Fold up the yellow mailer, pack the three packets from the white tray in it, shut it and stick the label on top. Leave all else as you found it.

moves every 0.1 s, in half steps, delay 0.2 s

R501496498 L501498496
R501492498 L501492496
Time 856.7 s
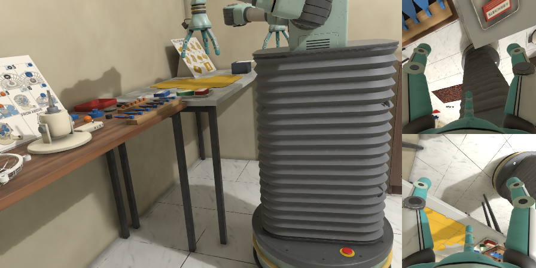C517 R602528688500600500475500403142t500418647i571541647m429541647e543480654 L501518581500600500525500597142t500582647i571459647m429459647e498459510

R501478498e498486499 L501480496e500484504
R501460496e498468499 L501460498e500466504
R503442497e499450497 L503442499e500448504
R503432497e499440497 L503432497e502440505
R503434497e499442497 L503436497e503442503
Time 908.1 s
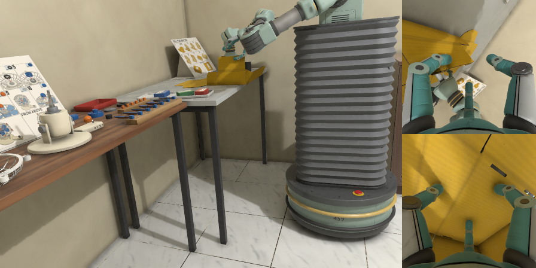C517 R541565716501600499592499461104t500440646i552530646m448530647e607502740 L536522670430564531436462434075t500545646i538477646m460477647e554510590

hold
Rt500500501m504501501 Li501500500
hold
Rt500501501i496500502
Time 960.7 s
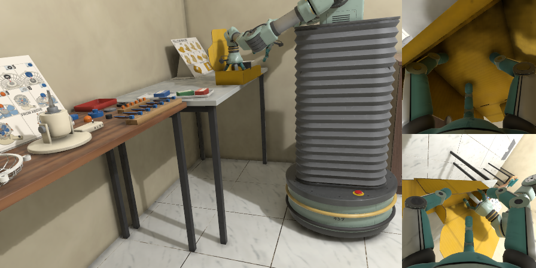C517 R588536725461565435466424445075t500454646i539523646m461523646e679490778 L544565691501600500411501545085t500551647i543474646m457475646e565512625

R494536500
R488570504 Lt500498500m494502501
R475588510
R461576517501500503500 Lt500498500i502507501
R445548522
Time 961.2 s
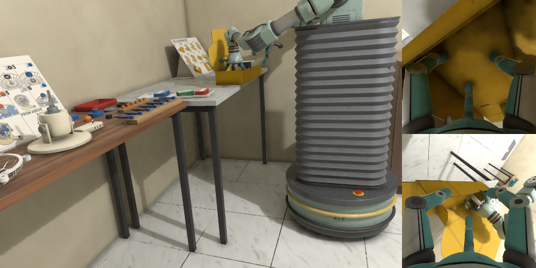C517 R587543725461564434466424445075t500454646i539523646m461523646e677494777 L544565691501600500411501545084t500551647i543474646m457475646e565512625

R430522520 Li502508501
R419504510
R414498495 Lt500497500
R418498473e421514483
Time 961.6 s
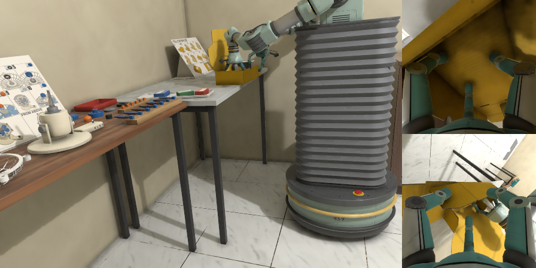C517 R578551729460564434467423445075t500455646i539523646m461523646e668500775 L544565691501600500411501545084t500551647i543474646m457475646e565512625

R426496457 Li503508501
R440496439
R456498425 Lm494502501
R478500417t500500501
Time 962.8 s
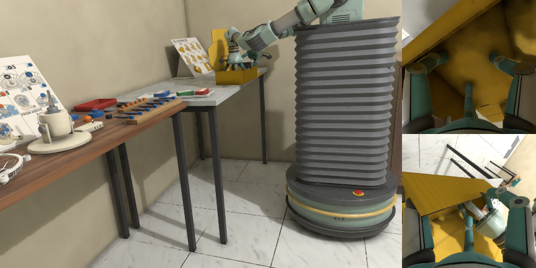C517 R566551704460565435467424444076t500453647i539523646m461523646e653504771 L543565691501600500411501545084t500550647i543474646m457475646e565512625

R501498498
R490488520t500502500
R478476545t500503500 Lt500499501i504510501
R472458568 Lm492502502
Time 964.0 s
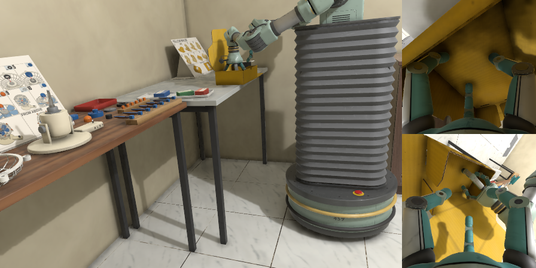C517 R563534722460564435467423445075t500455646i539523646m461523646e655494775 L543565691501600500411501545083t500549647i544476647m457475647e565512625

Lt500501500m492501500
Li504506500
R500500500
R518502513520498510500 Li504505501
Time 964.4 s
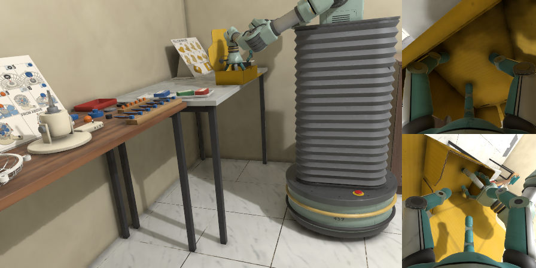C517 R563533723460564435467423445075t500454647i539523646m461523646e655494775 L543565691501600499411501545083t500549646i543476647m456475646e565512625

R540506530543492521500 Lt500501501
R562508545565488531500
R570508552574486535500
R573510556578486536500
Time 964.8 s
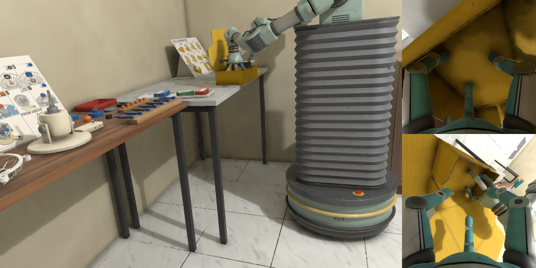C517 R568535727456572446475432431075t500454647i539523646m461523646e662491777 L543565691501600500411501545083t500549646i543476646m456475646e565512625

R571510555578486536500 Lt500502500i504505501
R566522551580484531500
R559534548582482521500 Li504504501
R553548546585482513500 Li504504502
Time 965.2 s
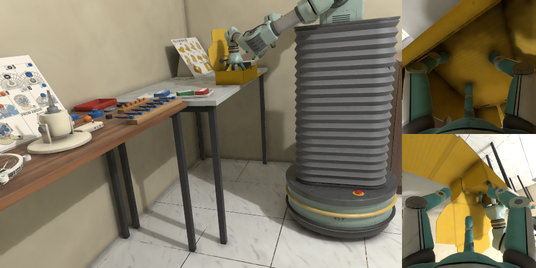C517 R580537737443579476492466406075t500454647i539523646m461523646e677487779 L543565691501600500411501545084t500549647i543476646m456475646e565512625

R547556546584484509500 Lt500503501m493501502
R542564542579486506500 Li504503502
R536570540571488504500
R522582532549496500500e493544491 Lt500503500
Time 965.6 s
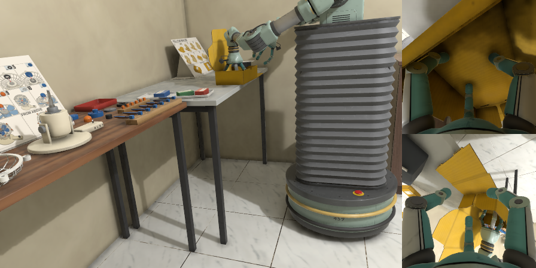C517 R588546745439579507503512401075t500454647i539523646m461523646e682489778 L543565691501600500411501545083t500549647i543476647m456475647e565512625

R507594526527504497500e480544490
R487586523510512495500e469544490
R471566525501514496500 Li504502501
R455538528501516498500 Lm493501501
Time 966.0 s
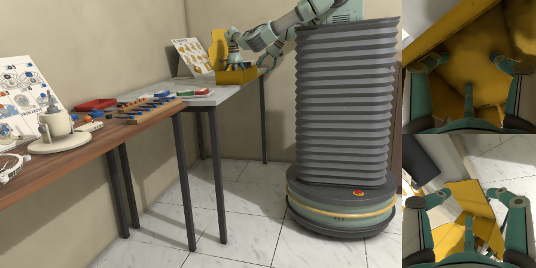C517 R591560751440576524503532405075t500454647i539523646m461523646e680496777 L543565691501600500411501546085t500551647i543476647m456475647e565512625

R447516531501516498500
R455504523500512500500 Lt500501500
hold
R490498505
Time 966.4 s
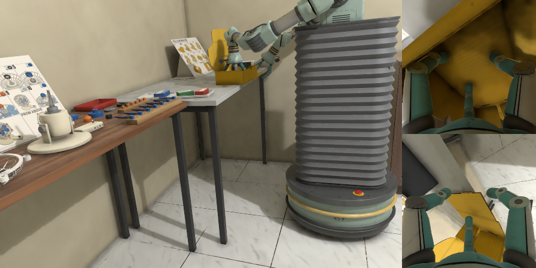C517 R583565756443577529496533406075t500454647i539523646m461523646e673501775 L543565691501600500411501546085t500551647i543476647m456475647e565512625

hold
Li504502502
hold
R499488497
R501464498502500501500 Lt500500499i504501501m493502500
R501438496503500503500
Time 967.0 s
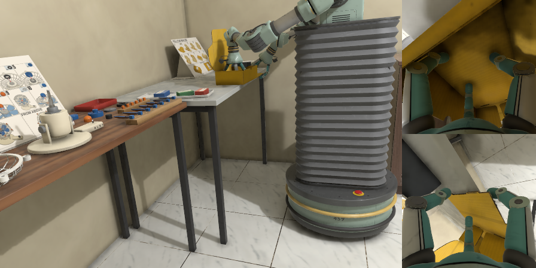C517 R582565757443577529495532406075t500454647i539523646m461523646e672501775 L543565691501600500411501546085t500551647i543476647m456475647e565512625

R502422494502500505500
R500418489502500505500 Lt500500501
R494418483502500505500
R486420475502500505500
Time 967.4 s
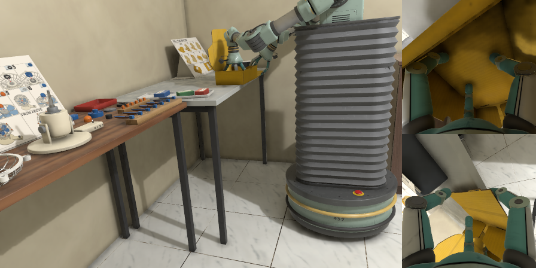C517 R582556756441575530494533406075t500454647i540523646m461523646e674497776 L543565691501600499411501546085t500551646i543475646m456474646e565512625

R482422469502500505500
R477424465502500505500 Lm494503502
R471432459503500503500i498499500 Lt500499500
R464438454503500503500 Li505501502
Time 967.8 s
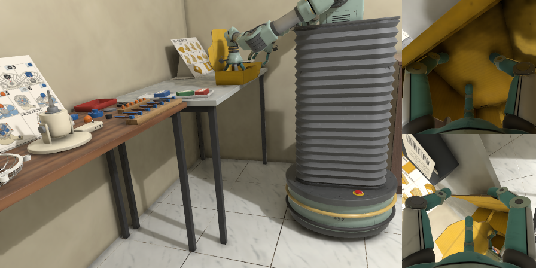C517 R580543752439573531493534406076t500454647i541524646m461523646e670494777 L543565691500600500411500546085t500550647i543475646m456475646e565512625

R460442448502500505500
R459446446503500508500i497499500 Lm495503501
R456454442506500511500
R454464440508502514500i496499500e416514474
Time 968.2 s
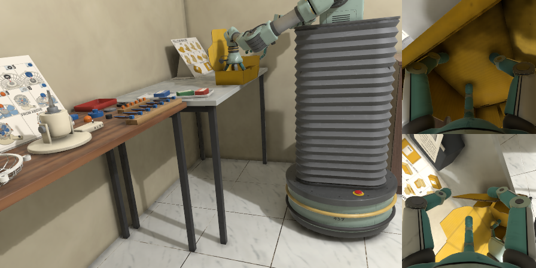C517 R575533745437571532492535407076t500454647i541523646m461523646e659494775 L543565691501600500411501546085t500550647i543475646m456475647e565512625

R451472437509504516500e410520468
R449482442504516512500
R449492455492538499500
R449502470480560486500i499501500
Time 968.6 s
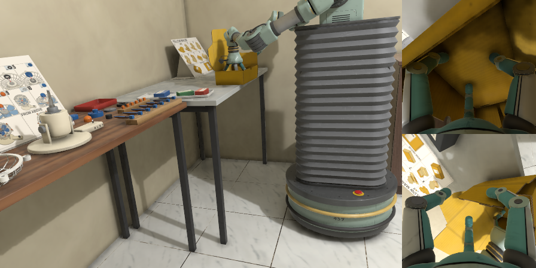C517 R568527736432564536488539408074t500454647i539522646m461523646e645497771 L543565691501600500411501546085t500550647i543475647m456475646e565512625

R457508484468572477500 Li505500501m496503501
R467514492461574474500
R480518501454574476500i500502500
R487522506447572476500 Li505500502
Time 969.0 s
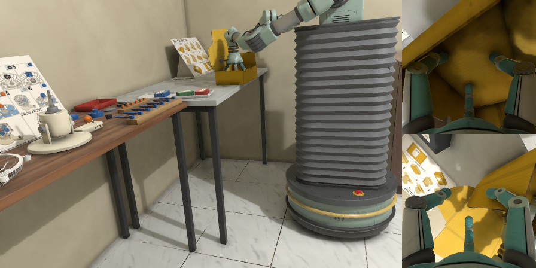C517 R560528732450573546463530412074t500454647i538521646m461523646e626494761 L543565691501600500411501546085t500550647i543475646m456475646e565512625

R492524510445572477500
R493526506446572479500
R501528503449574489500i501504500
R508532495452578497500
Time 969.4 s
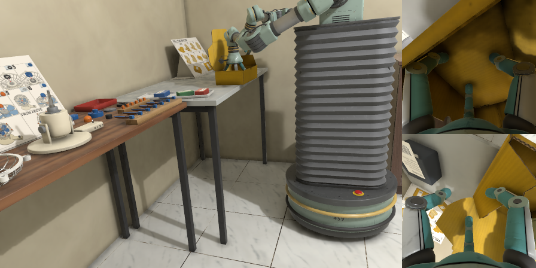C517 R559532733479590537433514427074t500454647i538521646m461523646e620487759 L543565691501600500411501546085t500550647i543475647m456475646e565512625

R514532492456580503500i502504500e521516512 Lm497504502
R514536490460578504500i502504501e524528511
R512546485464572504500i503505501
R509558482473560505500
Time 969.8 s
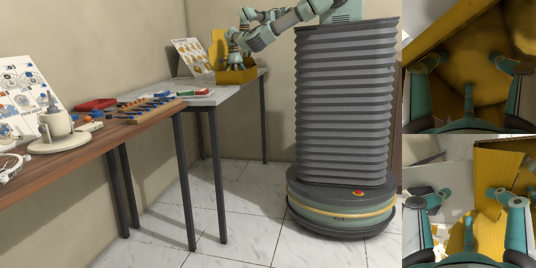C517 R561538732493598517408501461074t500454647i538522646m461523646e623488761 L543565692501600500411501546084t500550647i544475647m456475647e565512625

R506570485481540504500 Lm496503501
R504578491490522503500
R501580498i503504500 Li504499501
R501578503i503502500 Lt500501500
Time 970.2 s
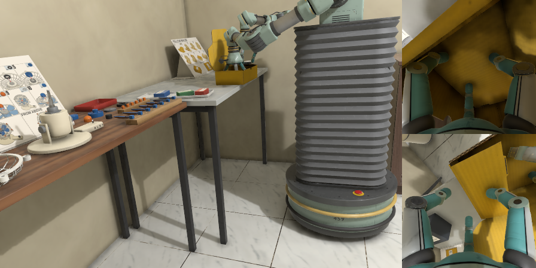C517 R563547729495600503400495492075t500454647i538524647m461523646e626496761 L543565692501600500411501546084t500550647i544475647m457475647e565512625

R503570510
R507560515i500499500
R510544519504500500500i499497500
R512528519i497496500 Li504499501
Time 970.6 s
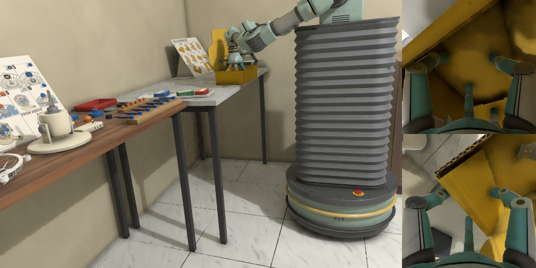C517 R563559729494600502400494495079t500454647i543527647m461523646e629503760 L543565692501600500411501546084t500550647i544475647m456475647e565512625

R511512521507500498500
R511502521508500497500i496496501 Li503499501
R509496521508500497500i496495501
R510492519508500497500 Lm497503500
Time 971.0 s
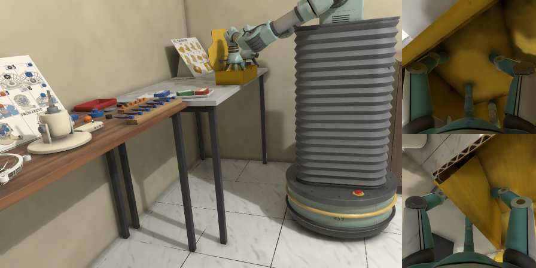C517 R565564733495600504400495495078t500454647i542526647m461523646e631505761 L543565692501600500411501546084t500550647i544475646m456475647e565512625

R510492519508500497500i492493499
R510490519508500497500i489491499
R511490521508500495500i486489499 Li503499502
R509492521i482487498
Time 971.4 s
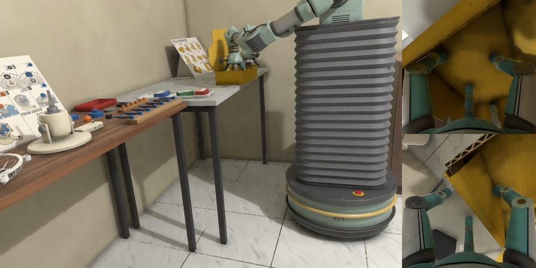C517 R566563735496600507400496494083t500454647i549529647m461523646e631503762 L543565691501600500411501546085t500550646i544475646m456475646e565512625

R508500518506500496500i479485498 Lm498503501
R507508515506500496500i476483497
R505514510508500497500i473482496 Li506499502
R505516510i471481495 Li507498502m501504502
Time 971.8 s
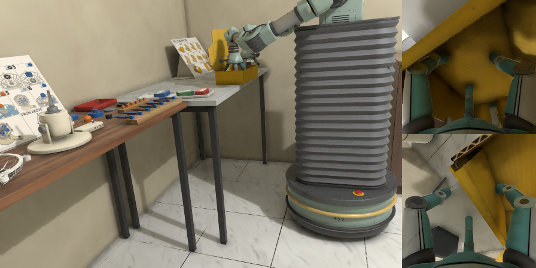C517 R567562737498600510400498494085t500454647i552530647m461523646e631502762 L543565692501600500411501546085t500550646i541476646m454475646e565512626

R506516513508500497500i470480495 Lm502504502
Ri469480495
Ri469480494 Li508497501m503503501
Ri467479494 Li509497501m504503501
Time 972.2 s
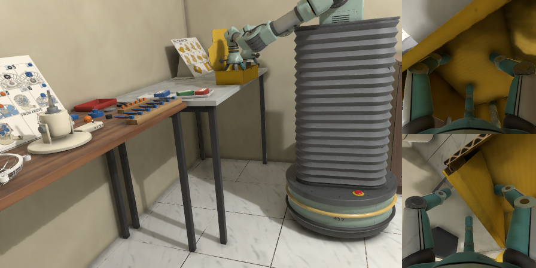C517 R566563736498599511400498494082t500454647i549528646m461523646e630503761 L544565692501600500411501546084t500551647i541476647m454475647e565512626

Ri466478493 Lt500499500i509496501
Ri465478493 Li510496501m505503501
Ri463477492
Ri463477492 Li510496501
Ri464477491 Li511495501m506503500
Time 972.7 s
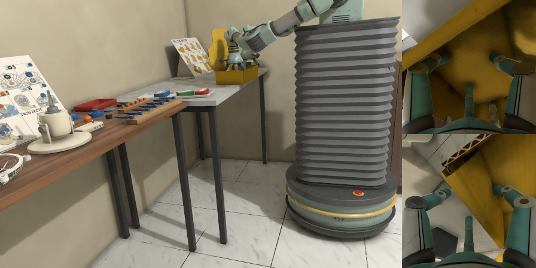C517 R566563736498599510400498494081t500454647i547527646m461523646e630503761 L544565692501600500411501546084t500550647i541476647m454475647e565512626

Ri467479491
hold
R507504515i475484492 Li511495501m506504500
Ri476484493
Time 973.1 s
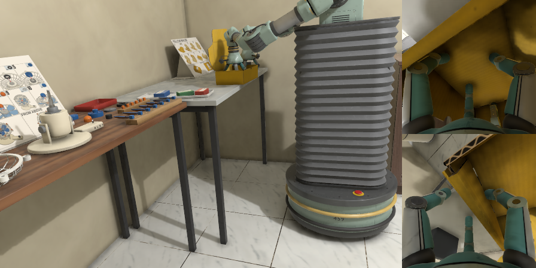C517 R567564736498599511400499494071t500454647i534520645m461523646e630503761 L544565692501600500411501546084t500550646i542476646m455474647e565512626

R508500514500502500500i477485493 Lm507504500
R508496512495504502500i478485494
R510492514492502503500i479486494e524508511 Li512495501
R511490517492502505500i480486494 Li512494501m508504500
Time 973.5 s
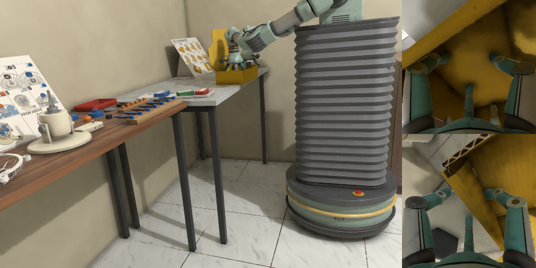C517 R567564736498599510400498495071t500454647i534520646m461523646e631503761 L544565692501600500411501546084t500550646i543476646m455474646e565512626

R510488519492500503500i480486494 Lm508505501
R510486519495500502500i480486494
R508486518i480487494
Ri479487493 Lt500501501
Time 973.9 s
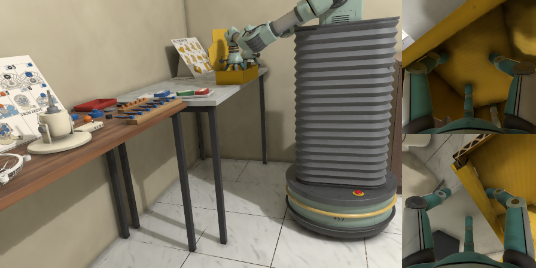C517 R568563737496600504400496495074t500454647i538521648m461523646e634504763 L544565692501600500411501546085t500549646i544475646m456473646e565512626

hold
Ri477487492 Lm508507500
hold
Ri477487491 Lt500502500i511494502
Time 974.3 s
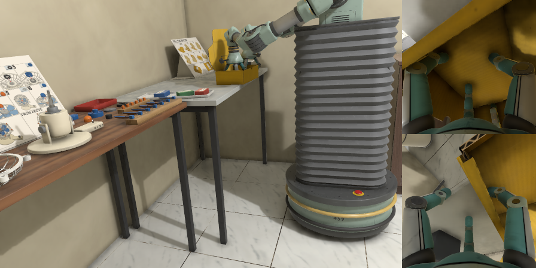C517 R568563738496600504400496495076t500454647i540522648m461523646e635504763 L544565692501600501411500546084t500549647i544475646m456474647e565512625

Ri477487491 Lm508507500
Lm508507500
R503492510502502501500i477487491
R505496508504502500500
R506500507510504497500i476487491
R507504505512504496500i476487491
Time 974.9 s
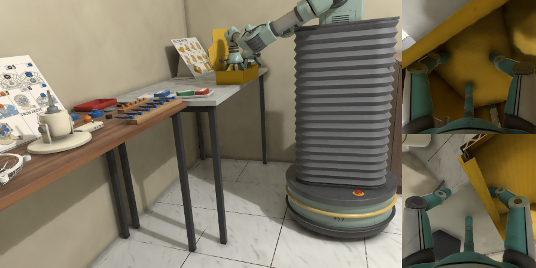C517 R568563738496600505400496495076t500454647i541523647m461523646e635504763 L544565692501600500411501546083t500550647i543475647m457476646e565512626

R506506507513504494500 Lm505505500
R505506508513502494500 Lm505504500
R505506510510502495500
R503506510i479487494 Li513494501m504503501
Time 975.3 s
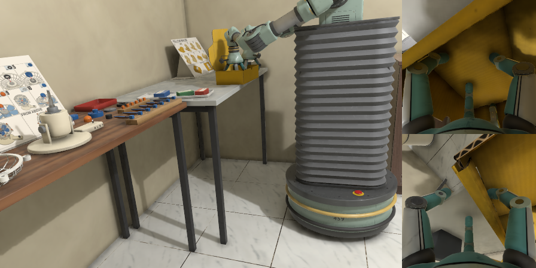C517 R569564737498600510400498497075t500454647i538523645m461523646e633504762 L544565692501600500411501546082t500551647i543475647m458477646e565512626

R502504507i480487495
R500502504i480487496 Lt500501500m504502501
R500502500501500498500i481487497 Lt500500499
R497500497498500499500 Lm503501500
